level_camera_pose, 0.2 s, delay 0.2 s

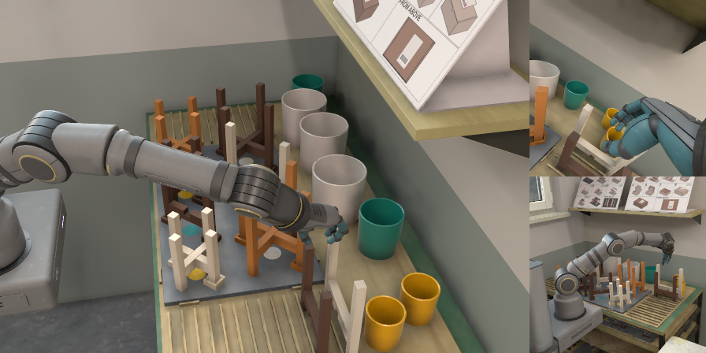R 89 679 746, 2 95 31, 98 -7 16, 25, tips 13 21 105, 20 58 106, 6 58 105. Base. Camera 929, 0 59 81, 100 1 0
R522670437502595531598493516025t500500500i500500500m500500500 B500500500

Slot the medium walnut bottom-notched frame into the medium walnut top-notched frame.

R522690437i500501500
